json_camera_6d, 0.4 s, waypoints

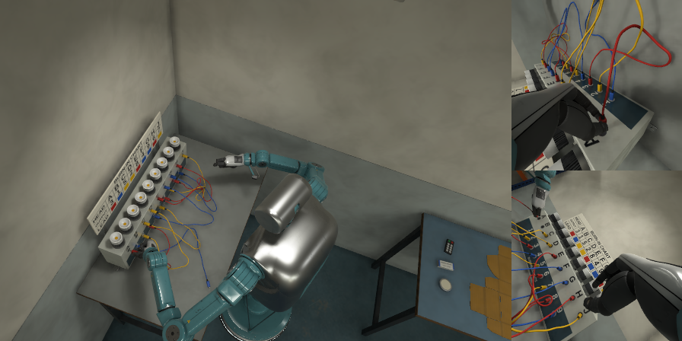R -185 -24 1766, -78 18 60, -63 -17 -76, 13, tips 15 27 124, 16 66 126, 6 44 74. L -529 360 1584, -87 24 43, -24 55 -80, 0, tips 16 -36 124, 16 -57 125, 7 -45 62. Base. Camera 1726, 14 -54 -83
{"right": {"position": [-0.185, -0.024, 1.766], "rotation": [0.036, 0.970, -0.242, -0.630, -0.166, -0.759], "gripper": 0.013, "thumb": [0.015, 0.027, 0.124], "index": [0.016, 0.066, 0.126], "middle": [0.006, 0.044, 0.074]}, "left": {"position": [-0.529, 0.360, 1.584], "rotation": [0.422, 0.804, 0.419, -0.243, 0.546, -0.802], "gripper": 0.000, "thumb": [0.016, -0.036, 0.124], "index": [0.016, -0.057, 0.125], "middle": [0.007, -0.045, 0.062]}, "base": [0.000, 0.000, 0.000]}

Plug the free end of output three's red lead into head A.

{"right": {"position": [-0.185, -0.024, 1.766], "rotation": [0.036, 0.970, -0.242, -0.630, -0.166, -0.759], "gripper": 0.013, "thumb": [0.015, 0.027, 0.125], "index": [0.015, 0.066, 0.126], "middle": [0.006, 0.044, 0.074]}, "left": {"position": [-0.540, 0.356, 1.583], "rotation": [0.422, 0.804, 0.419, -0.243, 0.546, -0.802], "gripper": 0.000, "thumb": [0.021, -0.069, 0.107], "index": [0.022, -0.025, 0.108], "middle": [0.007, -0.045, 0.062]}, "base": [0.000, 0.000, 0.000]}
